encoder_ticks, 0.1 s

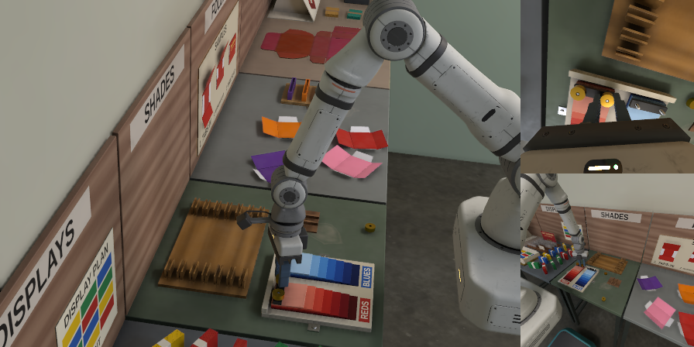R joints -9 45 116 0 19 168, 522 70 49, 0 0 -100, 35 -94 0, 23. Torso joints 603. Base. Camera 413 1366 1067, 11 -85 -51, -99 -16 5
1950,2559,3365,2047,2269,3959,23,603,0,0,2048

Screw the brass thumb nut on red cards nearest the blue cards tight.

1950,2558,3365,2048,2271,3967,0,603,0,0,2048
